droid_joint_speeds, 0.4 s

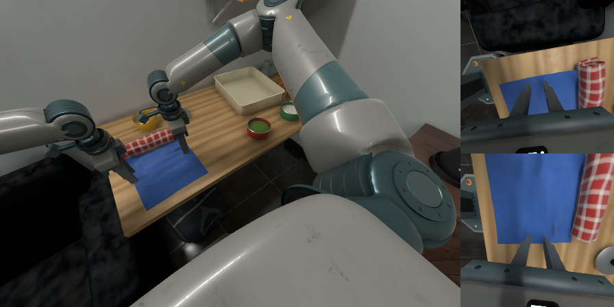R joints 105 28 -115 111 -84 68 -4, 546 -104 54, 0 1 -100, 99 -11 0, 33. L joints 99 30 -106 115 92 -76 -7, 529 105 56, 0 0 -100, 100 0 0, 33. Torso joints 630. Base. Head -34 54. Camera 117 -41 545, 49 -33 -81, -56 -83 0

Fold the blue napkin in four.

[0.02, -0.01, -0.01, 0.06, -0.02, 0.00, -0.06, 0.74, 0.00, 0.00, 0.00, 0.00, 0.00, 0.00, 0.00, 0.74, 0.000, 0.000, 0.000, 0.000, 0.00, 0.00]
